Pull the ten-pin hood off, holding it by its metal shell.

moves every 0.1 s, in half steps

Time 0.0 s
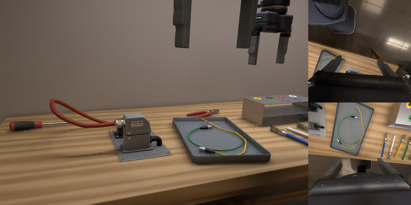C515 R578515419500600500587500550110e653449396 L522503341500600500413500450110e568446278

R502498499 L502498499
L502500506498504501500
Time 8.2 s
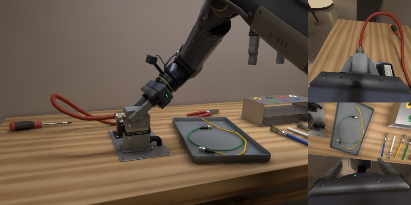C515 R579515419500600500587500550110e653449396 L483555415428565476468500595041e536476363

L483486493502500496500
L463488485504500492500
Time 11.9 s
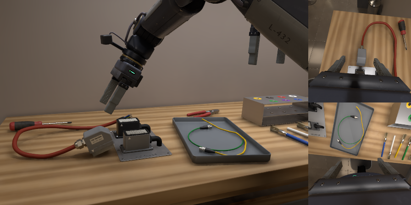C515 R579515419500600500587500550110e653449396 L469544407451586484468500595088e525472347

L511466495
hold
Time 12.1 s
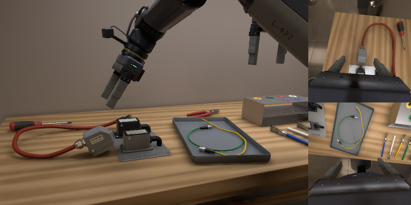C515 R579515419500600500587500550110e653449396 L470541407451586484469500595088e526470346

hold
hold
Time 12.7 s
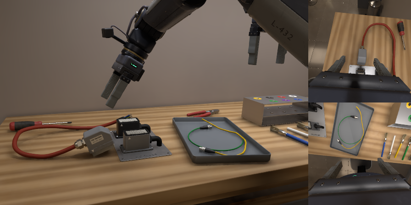C515 R579515419500600500587500550110e653449396 L470541407451586484468500595088e526470346

hold
hold
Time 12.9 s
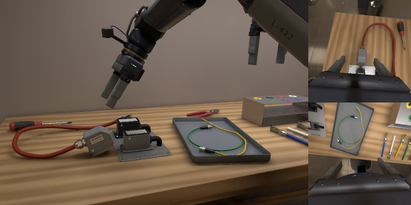C515 R579515419500600500587500550110e653449396 L470541407451586484468500595088e526470346

done
